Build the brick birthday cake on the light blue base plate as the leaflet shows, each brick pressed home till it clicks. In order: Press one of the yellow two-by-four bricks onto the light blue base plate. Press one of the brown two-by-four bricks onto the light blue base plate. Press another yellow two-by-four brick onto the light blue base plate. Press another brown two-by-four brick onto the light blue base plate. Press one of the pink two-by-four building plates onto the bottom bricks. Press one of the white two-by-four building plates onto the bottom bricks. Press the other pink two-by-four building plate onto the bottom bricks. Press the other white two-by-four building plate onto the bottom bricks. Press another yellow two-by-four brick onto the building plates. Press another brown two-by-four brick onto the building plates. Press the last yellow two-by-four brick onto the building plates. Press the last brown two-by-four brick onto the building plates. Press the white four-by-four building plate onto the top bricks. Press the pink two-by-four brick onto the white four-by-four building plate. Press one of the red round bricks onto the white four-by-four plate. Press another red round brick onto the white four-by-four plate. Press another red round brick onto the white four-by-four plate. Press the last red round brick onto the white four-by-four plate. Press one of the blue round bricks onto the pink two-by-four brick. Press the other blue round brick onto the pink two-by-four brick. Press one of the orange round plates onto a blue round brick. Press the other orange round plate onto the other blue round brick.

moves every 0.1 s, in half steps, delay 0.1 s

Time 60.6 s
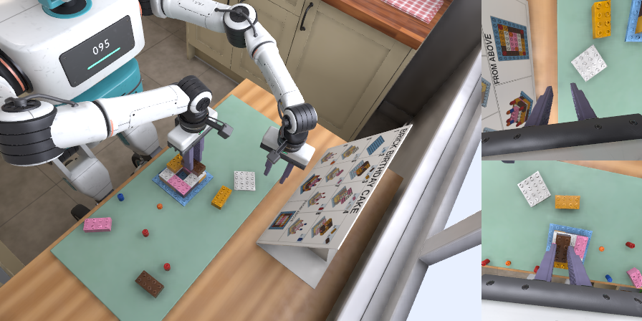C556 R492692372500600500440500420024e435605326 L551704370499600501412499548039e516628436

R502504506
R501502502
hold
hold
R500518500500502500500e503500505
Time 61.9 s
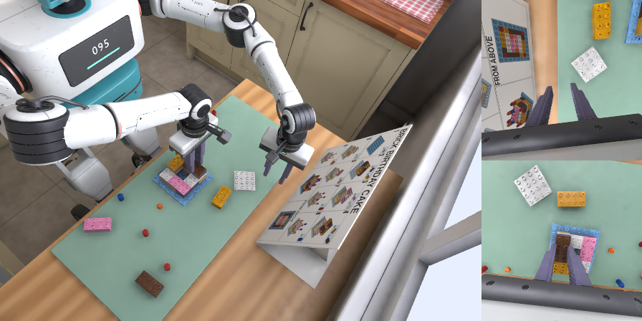C556 R492701373500600500438500421025e437608327 L550703370500600500412500548039e516628436

R500506500
R500502500
hold
R500502500
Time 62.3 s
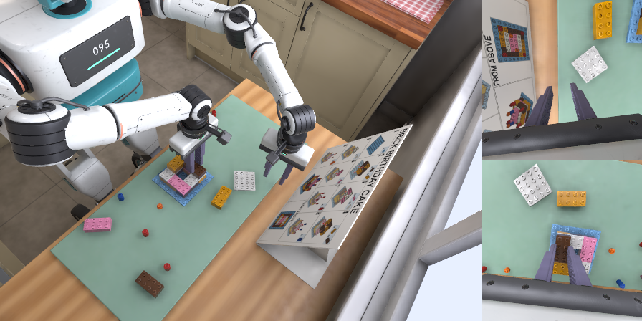C556 R492701373500600500438500421024e437608327 L550704370500600500412500548039e516628436

hold
R500502500500500500511
hold
hold
hold
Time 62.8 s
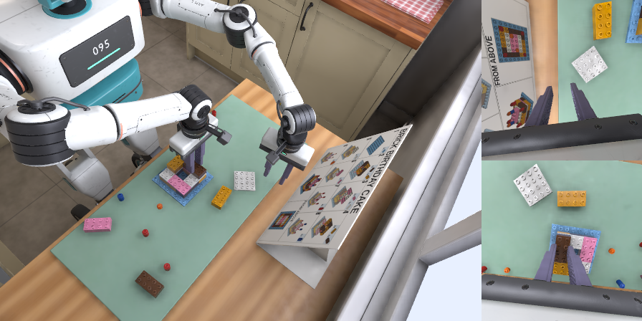C556 R492701373500600500438500421025e437608327 L550704370500600500412500548039e516628436

R499498498
R497484488
R493472471500498500504
R487476439
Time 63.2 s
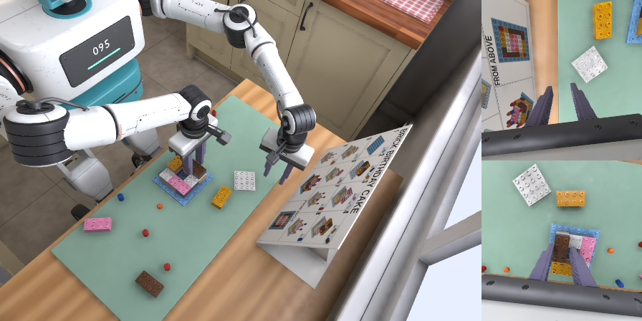C556 R491699371500600500439500421040e435607325 L550704370500600500412500548039e516628436

R481488410500498500500
R476496396500496500500
R476500396 L496500498
R477502398 L480496491
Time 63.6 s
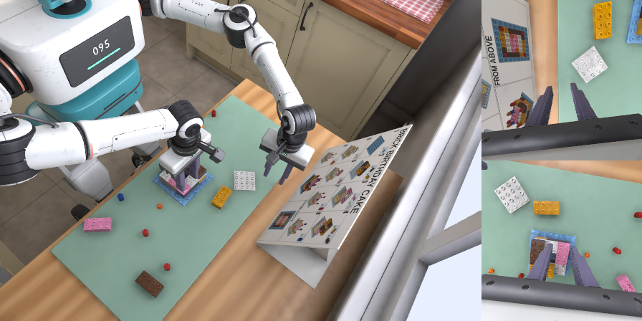C556 R488696354501600500440501420039e426607316 L550704370500600500412500548039e516628436

R476506396498498501500 L459492484
R476506396498496501500e451510467 L431494470e493476497
R477508398e454510473 L411498462
R477508398500498500500e457516473 L400500459
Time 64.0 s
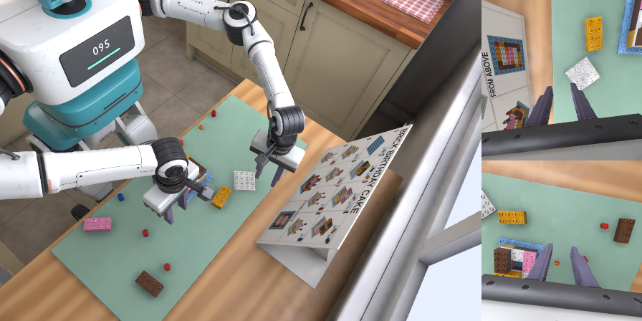C556 R482697329500600500442500418039e412611306 L539703365500600500412500548039e515624435

R476510396500496500500e459518477 L401500461
R477512398 L411502465
R478514400498498501500 L424504470
R479518409498498501500 L448504479
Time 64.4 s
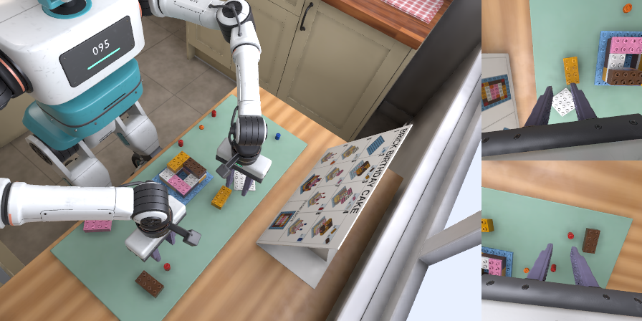C556 R478699309500600501444501417039e405614302 L521703357500600500412500548039e512622431

R483520425 L471504488
R489516450499498498500
R495512474
R499506491 L500500500
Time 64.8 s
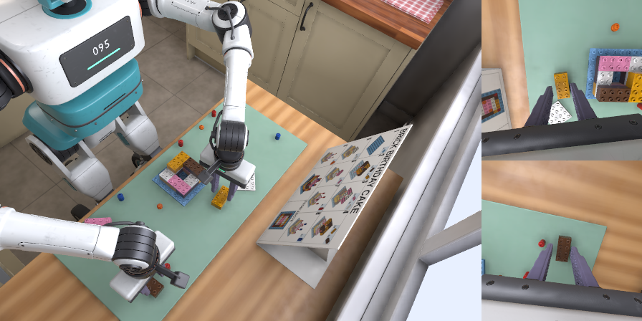C556 R474703292500600501445501416039e401619299 L513704354500600500412500548039e510622428

R501502497498500501500
hold
hold
L500510500
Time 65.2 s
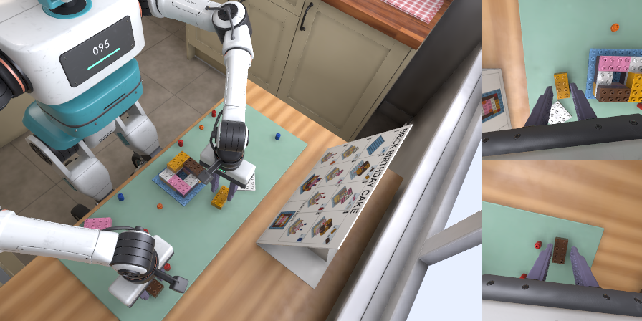C556 R474704291500600500445500416039e401619299 L513704354500600500412500548039e510622428

L499520503
L499520503500502500500
L500516500
L500510500
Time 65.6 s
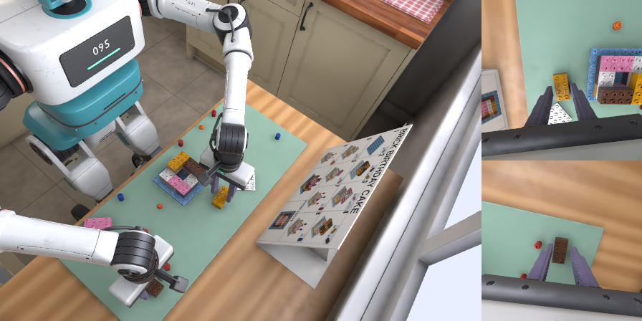C556 R474704291500600500445500416039e401619299 L513707354500600500412500548039e511623428

L500506500
hold
hold
L502500499500500500460
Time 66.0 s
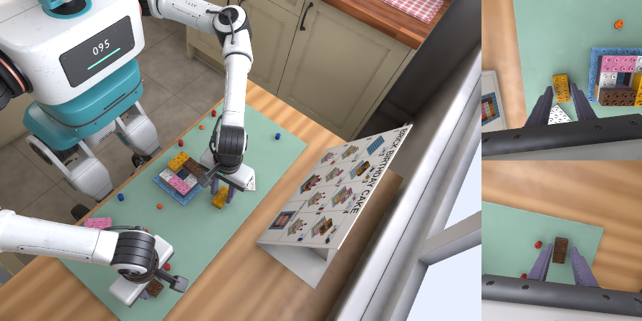C556 R474704291500600500445500416039e401619299 L513708354500600500413500549039e511624428

hold
hold
hold
hold
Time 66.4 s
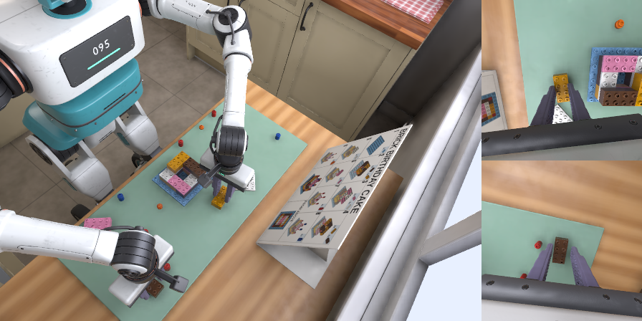C556 R474704291500600500445500416039e401619299 L513708354500600500413500549025e511624428

hold
L498496501
L498480501
L494458502500504500500
L475438506500508500500
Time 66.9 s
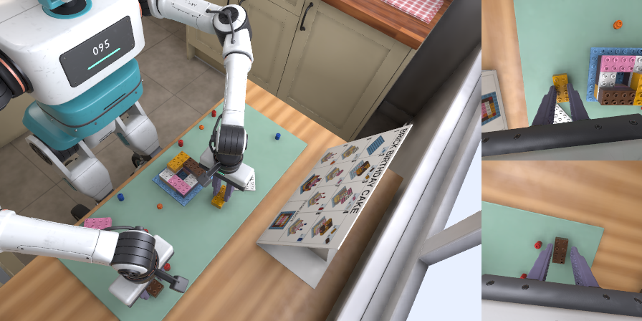C556 R474704291500600500445500416039e401619299 L513707354500600500413500549024e511623428

L451428512500510500500
L430438516500512500500
L418458520501512502500
L419482519501512502500
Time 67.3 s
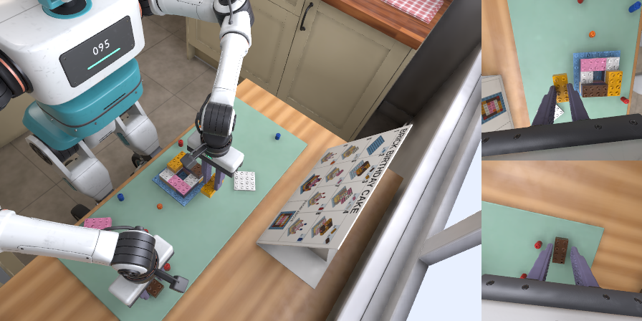C556 R474704291500600500445500416039e401619299 L501692357500600499417501556024e510612431

L430500516501510502500
L453510511501506502500
L477514505e495494496
Le496494498
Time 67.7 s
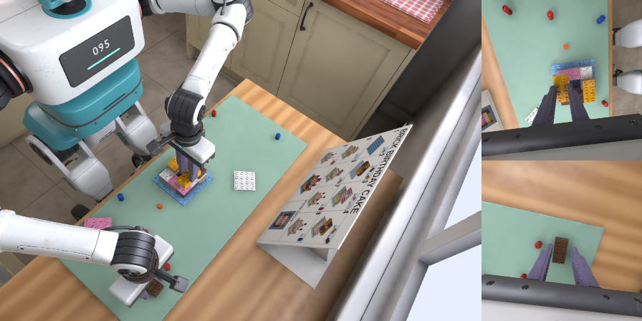C556 R474704291500600500445500416039e401619299 L488692360500600500421500561024e509610431

L498504501500502500500
hold
hold
L502516499
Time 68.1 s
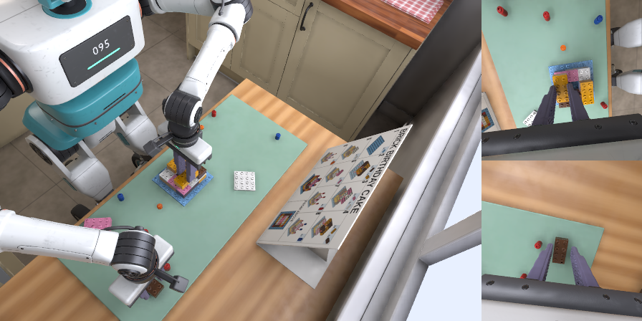C556 R474704291500600500445500416039e401619299 L487693361500600500421500562024e509610431

L502532499
R501508502 L500532500
R500514504500502500500 L501522502
R499516503 L502520503
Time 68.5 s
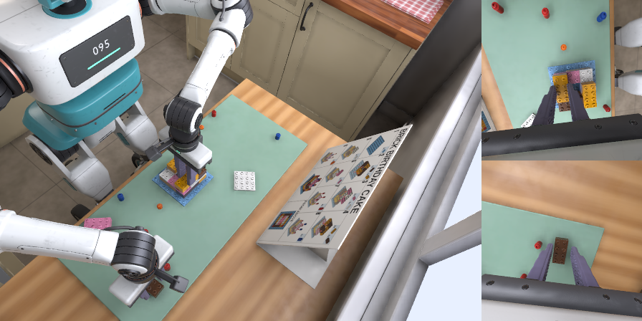C556 R474704291500600500445500416039e401619299 L487698360500600500421500562024e509613430

R501516502 L501522502
R502512499 L500528500
R502510499 L500540500
L500520500
